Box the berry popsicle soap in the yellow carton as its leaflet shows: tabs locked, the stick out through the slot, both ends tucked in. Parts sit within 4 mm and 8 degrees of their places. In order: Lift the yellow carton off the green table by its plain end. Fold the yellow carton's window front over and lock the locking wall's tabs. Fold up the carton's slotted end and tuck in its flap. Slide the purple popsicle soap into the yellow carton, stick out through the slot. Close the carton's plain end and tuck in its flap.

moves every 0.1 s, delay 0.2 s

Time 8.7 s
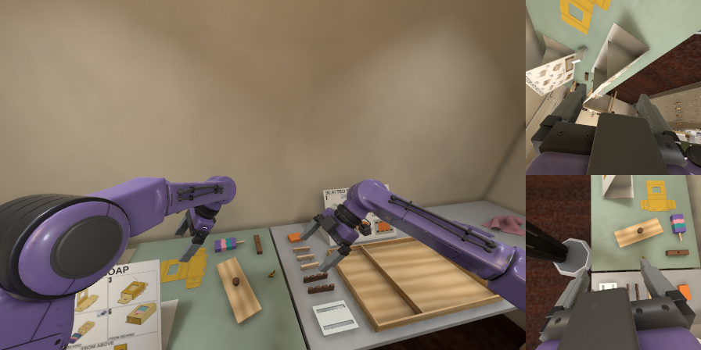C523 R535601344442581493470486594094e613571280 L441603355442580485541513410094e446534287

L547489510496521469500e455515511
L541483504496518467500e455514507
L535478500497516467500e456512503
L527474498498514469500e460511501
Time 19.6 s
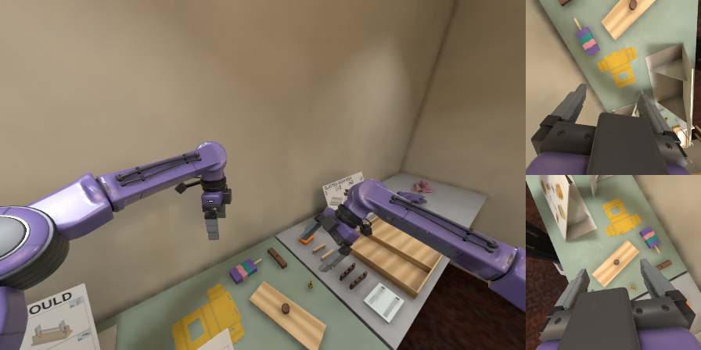C523 R535600344442581494471487595094e613570280 L465590359499600496502496400094e420543291

hold
hold
R500491500500500500460 L502500500500502500486
R498482500501499501460 L503504500500505500500
R494474502505494503460 L507522502500514499500
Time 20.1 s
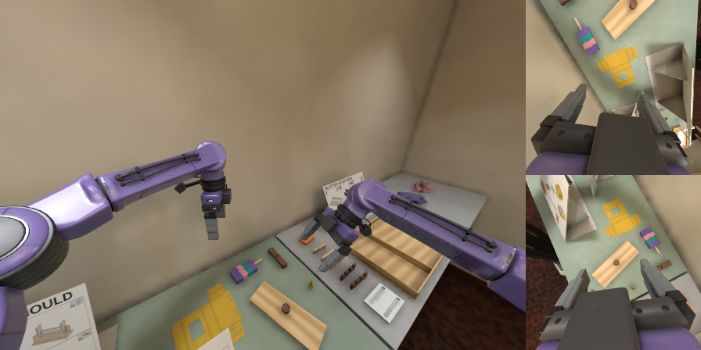C523 R535600344442581494471487595094e613570280 L465590359499600496502496400092e420543291

R490472503509489505484 L509543503501523499500
R489479504512485507500 L508563505501530499500
R489488505513484508500 L504574507501532499500e486537516
R490497506513484508500 L499579508501532499500e484542515
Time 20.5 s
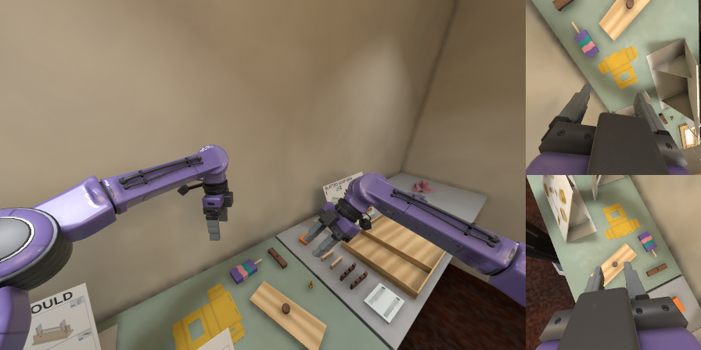C523 R533593345440580494465481592038e612568281 L467596360499600497488496401080e419547294

R491503505514485508500 L494581508501531499500e484544514
R492507505514485508500 L488580508501529499500e484544511
R493510504515485508500 L484579508501528499500e485543508
R495513504515485508500 L480578508501527499500e486543506
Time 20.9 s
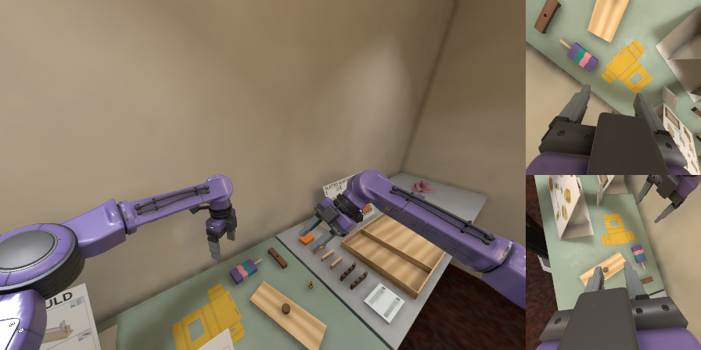C523 R530592346435576494453466581038e612571282 L467620362499600497457497410080e415560298

R497515504515485508500 L478578508502526499500e487544505
R499518504516485509500 L475577508502524499500
R500520505517484509500 L475576508502523499500
R502521504518485509500 L476571506501519499500
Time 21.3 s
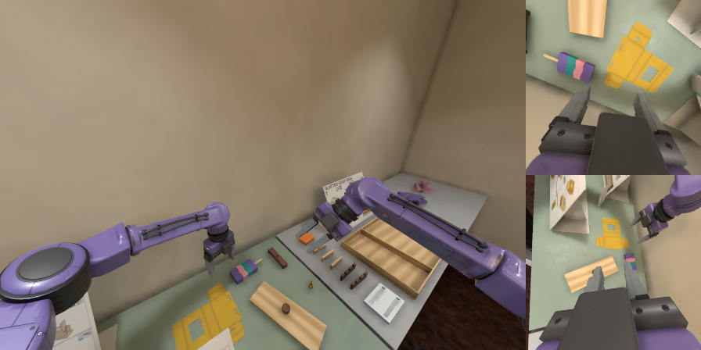C523 R529596348430571495445450567038e613577282 L461643365500600499433499425080e411573300

R503521504517486508500 L479563505501516500500
R503518503515488507500 L486549503
R503514502511491505500 L491535502
R502508501507495503500 L496521501
